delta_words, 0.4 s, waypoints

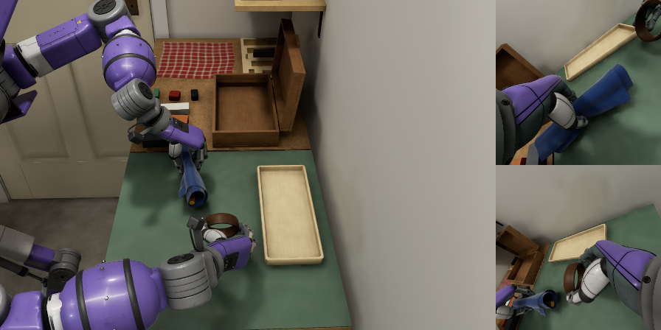R -41 696 607, -29 38 88, 92 36 15, 65, tips 15 10 125, 21 89 126, 4 91 126, -13 85 122. L -125 737 827, 0 100 4, -99 0 -13, 10, tips 17 -29 125, 20 -57 126, 4 -53 125, -13 -50 123. Base. Camera 1634, 1 66 75, 100 -2 0

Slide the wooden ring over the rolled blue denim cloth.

R right 0 close 15t500515499i500491500m500494499r500500500 L left 1 up 46 cw 3 close 10t500478493i499513495m500505498r500502499
